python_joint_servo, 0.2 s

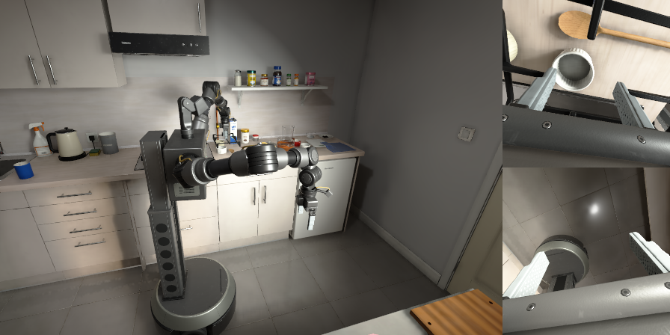R joints 120 40 -127 88 -75 24 134, 565 -385 997, 0 0 -100, 0 -100 0, 110. L joints -18 145 -62 95 1 46 -60, 266 731 1055, 0 1 -100, 13 -99 -1, 77. Torso joints 696. Base. Camera 202 -1219 1618, 13 91 -40, 99 -14 1
right.servo_j([2.101, 0.689, -2.211, 1.532, -1.304, 0.412, 2.339])
right.gripper.move(0.110)
left.servo_j([-0.309, 2.528, -1.084, 1.655, 0.009, 0.803, -1.045])
left.gripper.move(0.077)
torso.move(0.696)
base.move(0.000, 0.000, 0.000)

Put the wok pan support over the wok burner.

right.servo_j([2.102, 0.694, -2.211, 1.537, -1.303, 0.410, 2.339])
left.servo_j([-0.278, 2.525, -1.135, 1.659, 0.016, 0.811, -1.080])
left.gripper.move(0.100)
